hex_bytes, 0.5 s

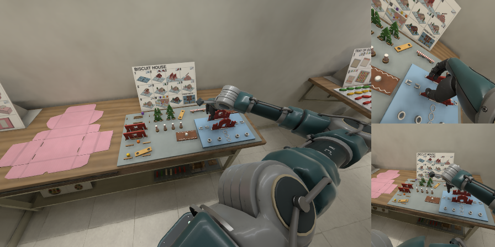R 131 476 478, 0 100 2, -10 -2 100, 30, tips 15 24 124, 24 69 125, 7 69 125, -10 40 66, -22 39 59. Base. Head -43 49. Camera 629, 0 75 66, 100 0 0

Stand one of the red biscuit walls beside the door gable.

DD37E48AC8047F77B1AF3800800800800800800800800800800800800800800800800800800800800
